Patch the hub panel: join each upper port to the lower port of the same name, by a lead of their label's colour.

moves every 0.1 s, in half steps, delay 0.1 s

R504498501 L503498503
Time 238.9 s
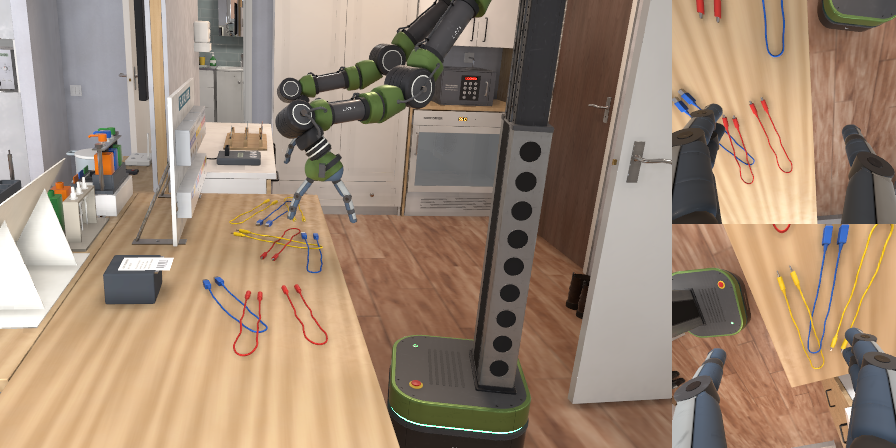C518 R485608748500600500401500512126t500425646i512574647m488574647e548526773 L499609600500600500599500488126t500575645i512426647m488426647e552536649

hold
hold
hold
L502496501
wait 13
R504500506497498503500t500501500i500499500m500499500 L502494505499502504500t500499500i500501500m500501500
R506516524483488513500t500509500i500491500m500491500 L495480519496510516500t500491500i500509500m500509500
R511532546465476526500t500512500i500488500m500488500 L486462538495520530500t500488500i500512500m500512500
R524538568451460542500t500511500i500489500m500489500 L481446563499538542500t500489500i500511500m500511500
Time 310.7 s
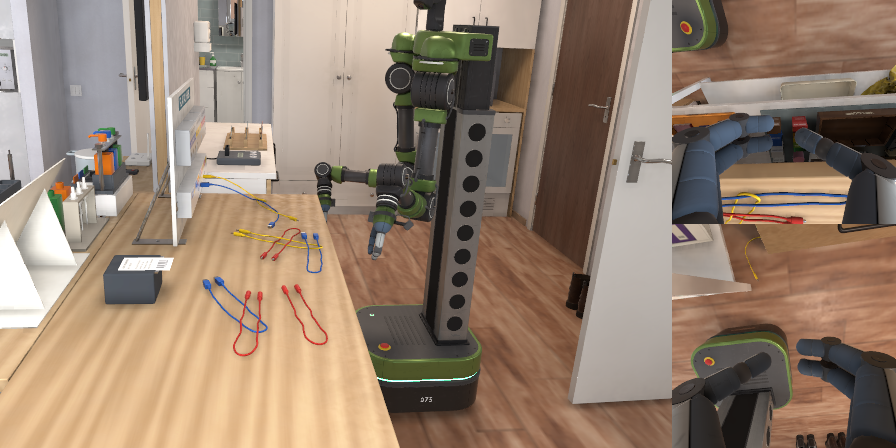C518 R499706856500600500491500600024t500479629i512520631m488520631e581640855 L536656652483599501495500400020t500519629i512482630m488482630e579640738

R502554501e500556500 L502554501e500556500
R500554500e500556500 L502554501e500556500
R500554500e500556500 L502554501e500556500
R500556500e500556500 L502554501e500556500
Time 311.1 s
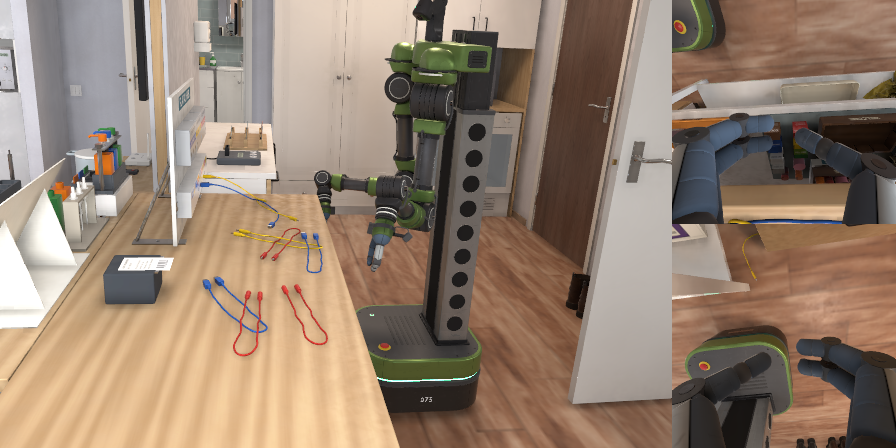C518 R499715856500600500491500600024t500479629i512520631m488520631e582649855 L536665652483599501495500400020t500519629i512482630m488482630e579649738

R502554501e500556500 L502554501e500556500
R502550501e500556500 L502548501e499556497
R502542501e503556499 L502542501e497556493
R502534501e500546500 L502532501e497546493
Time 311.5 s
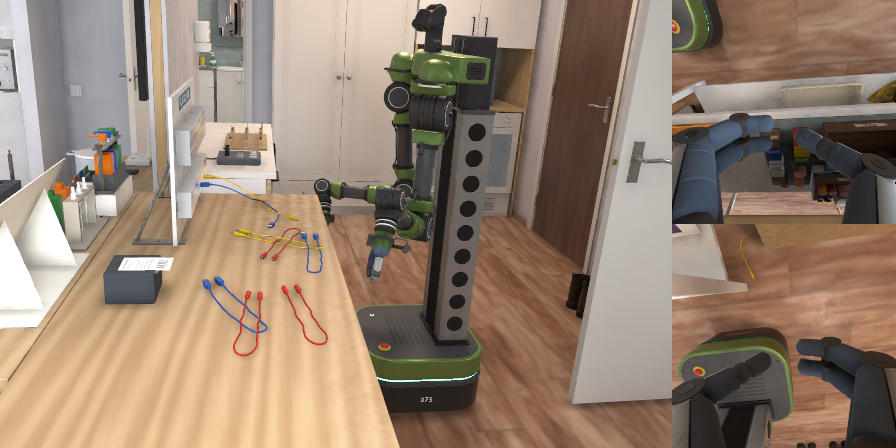C518 R499723856500600500491500600024t500479629i512520631m488520631e581658855 L536673652483599501495500400020t500519629i512482630m488482630e579658738

R502524501e500532500 L502524501e498532496
R500514500
hold
hold
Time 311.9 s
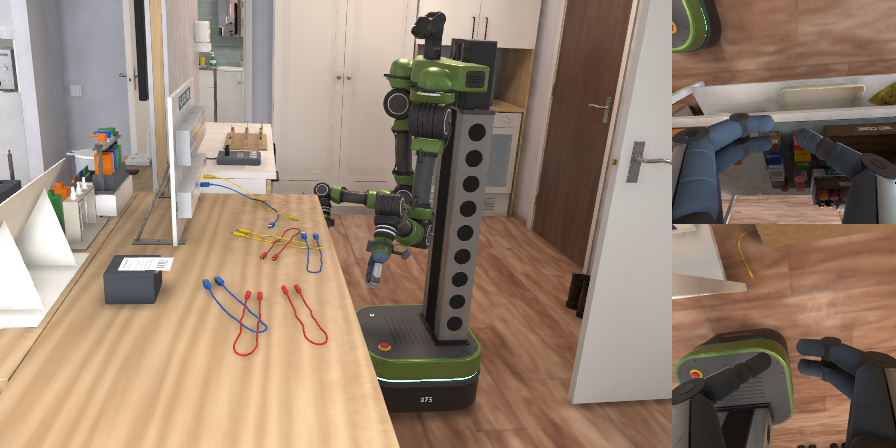C518 R499727856500600500491500600024t500479629i512520631m488520631e582664855 L536677652483599501495500400020t500519629i512482630m488482630e578664737

R502502501
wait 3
R502504501 L502504501
R500510500e500512500 L502510501e500512500
R500520500e500522500 L502520501e500522500
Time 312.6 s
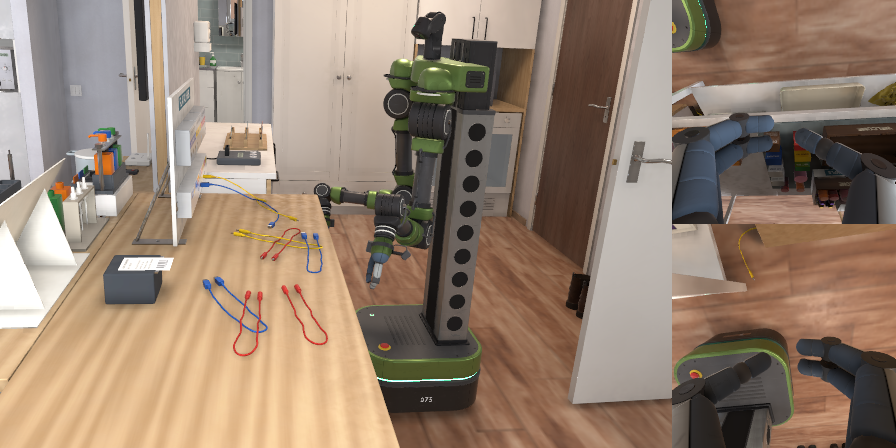C518 R499727856500600500491500600024t500479629i512520631m488520631e582664855 L536677652483599501495500400020t500519629i512482630m488482630e578664738

R500528500e500532500 L502528501e499532497
R502536501e500540500 L500536500e499540497
R502546501e500548500 L500544500e498548499
R502556501e500554500 L502554501e500554500
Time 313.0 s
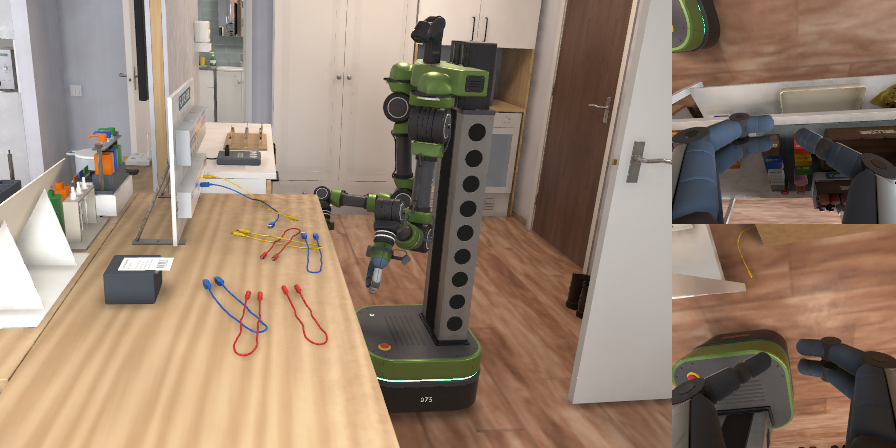C518 R499731856500600500491500600024t500479629i512520631m488520631e582668855 L536682652483599501495500400020t500519629i512482630m488482630e578669738

R502564501e500556500 L502562501e502558504
R502568501e500558500 L502568501e503558507
R500566500e499558502 L502566501e502558504
R500560500e500558500 L502560501e501558503
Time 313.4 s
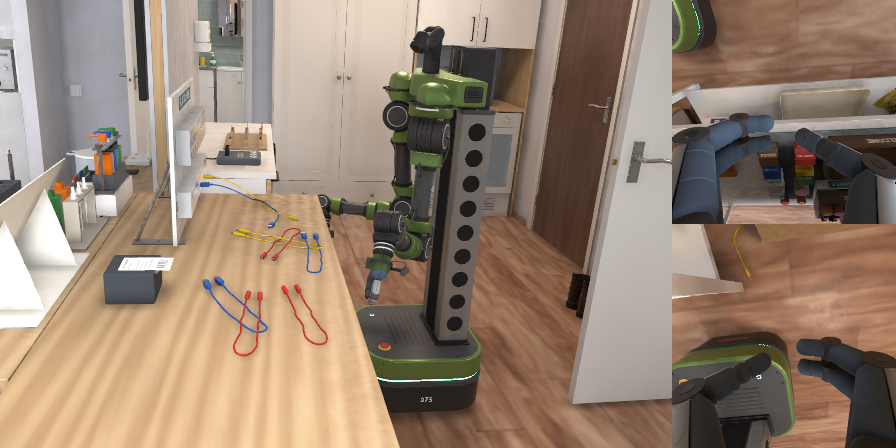C518 R499741856500600500491500600024t500479629i512520631m488520631e582677855 L536691652483599501495500400020t500519629i512482630m488482630e578677738

R500560500e500558500 L502560501e502558501
R502558501e500558500 L502558501e500558500
R502560501e500558500 L502558501e500558500
R502556501e500558500 L502554501e498558499
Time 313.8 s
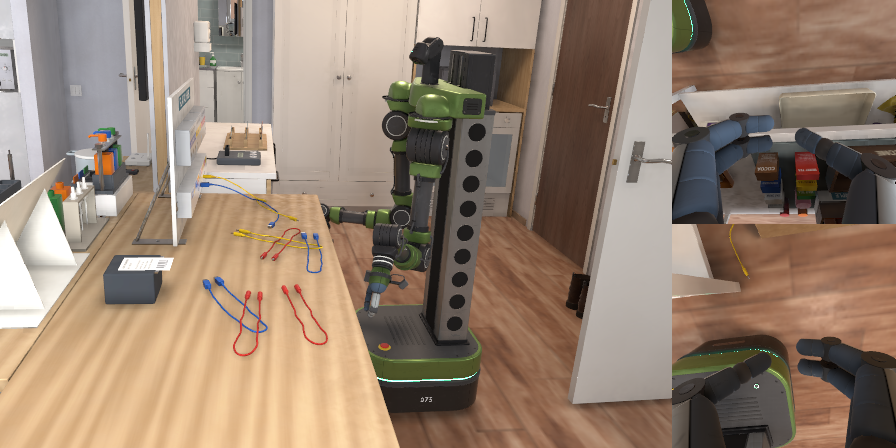C518 R499752856500600500491500600024t500479629i512520631m488520631e581689855 L536702652483598501495500400020t500519629i512482630m488482630e579689738

R502556501e500558500 L502556501e500558500
R500558500e500558500 L500558500e500558500
R500558500e500558500 L500556500e500558500
R500556500e500558500 L502554501e500558500
